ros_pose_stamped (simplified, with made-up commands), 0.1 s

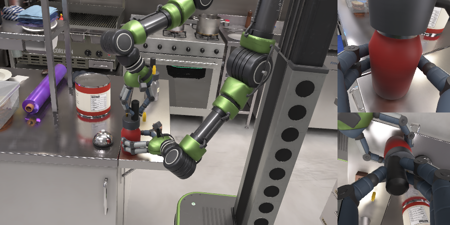R 440 223 170, 3 0 -100, 91 41 2, 16, tips 0 -16 144, 12 17 146, -12 17 146. L 450 221 57, 88 -44 -17, -45 -89 1, 57, tips 0 38 145, 12 -36 146, -12 -36 146. Base. Camera 331 1110 652, 0 -88 -48, -99 -5 9
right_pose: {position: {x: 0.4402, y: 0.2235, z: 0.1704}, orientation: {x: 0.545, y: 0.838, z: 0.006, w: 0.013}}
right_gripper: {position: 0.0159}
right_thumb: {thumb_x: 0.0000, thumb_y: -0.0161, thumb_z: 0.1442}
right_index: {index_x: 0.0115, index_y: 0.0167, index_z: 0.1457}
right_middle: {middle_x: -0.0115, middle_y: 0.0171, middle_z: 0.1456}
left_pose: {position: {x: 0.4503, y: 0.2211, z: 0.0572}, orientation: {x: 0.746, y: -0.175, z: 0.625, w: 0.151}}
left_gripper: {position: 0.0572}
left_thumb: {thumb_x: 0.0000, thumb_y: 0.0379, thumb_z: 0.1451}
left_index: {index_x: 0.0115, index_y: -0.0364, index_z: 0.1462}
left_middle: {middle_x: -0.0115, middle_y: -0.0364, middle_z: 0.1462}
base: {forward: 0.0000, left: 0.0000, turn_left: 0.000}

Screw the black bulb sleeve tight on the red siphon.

right_pose: {position: {x: 0.4400, y: 0.2241, z: 0.1704}, orientation: {x: 0.771, y: 0.637, z: 0.008, w: 0.012}}
right_gripper: {position: 0.0009}
right_thumb: {thumb_x: 0.0000, thumb_y: -0.0021, thumb_z: 0.1382}
right_index: {index_x: 0.0115, index_y: 0.0054, index_z: 0.1418}
right_middle: {middle_x: -0.0115, middle_y: 0.0070, middle_z: 0.1424}
left_pose: {position: {x: 0.4501, y: 0.2207, z: 0.0573}, orientation: {x: 0.745, y: -0.176, z: 0.626, w: 0.149}}
left_gripper: {position: 0.0422}
left_thumb: {thumb_x: 0.0000, thumb_y: 0.0116, thumb_z: 0.1390}
left_index: {index_x: 0.0115, index_y: -0.0149, index_z: 0.1417}
left_middle: {middle_x: -0.0115, middle_y: -0.0148, middle_z: 0.1417}
base: {forward: 0.0000, left: 0.0001, turn_left: 0.000}
